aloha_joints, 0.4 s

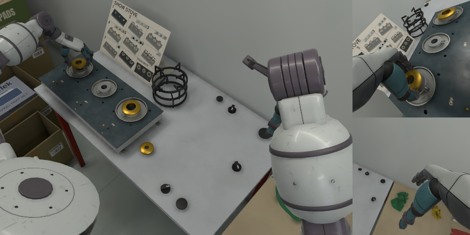R joints 136 36 -51 95 72 -115 48, 718 -171 582, 0 0 -100, 100 0 0, 119, tips 21 -14 152, 30 130 154, 6 130 155. L joints 115 90 -86 62 124 -71 -68, 576 855 122, 0 2 -100, -84 54 1, 66, tips 21 -14 153, 30 -100 154, 6 -101 154. Torso joints 365. Base. Camera 188 -366 1183, 40 48 -78, 77 -63 1
[2.014, 1.574, -1.506, 1.082, 2.166, -1.231, -1.185, 0.56, 0.021, -0.014, 0.153, 0.030, -0.100, 0.154, 0.006, -0.101, 0.154, 2.370, 0.632, -0.891, 1.653, 1.253, -2.002, 0.840, 1.00, 0.021, -0.014, 0.152, 0.030, 0.130, 0.154, 0.006, 0.130, 0.155, 0.365, 0.000, 0.000, 0.000]

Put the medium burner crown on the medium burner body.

[2.005, 1.586, -1.512, 1.093, 2.191, -1.211, -1.191, 0.44, 0.022, -0.026, 0.153, 0.030, -0.093, 0.154, 0.006, -0.096, 0.153, 2.370, 0.633, -0.891, 1.654, 1.253, -2.003, 0.841, 1.00, 0.021, -0.014, 0.152, 0.030, 0.130, 0.154, 0.006, 0.130, 0.155, 0.365, 0.000, 0.000, 0.000]
